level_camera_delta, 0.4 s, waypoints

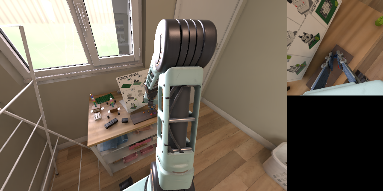R 68 544 558, 9 93 36, 97 0 -24, 14. Base. Camera 596, 0 60 80, 100 0 0

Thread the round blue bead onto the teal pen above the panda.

R433452497500483500495 B500500500
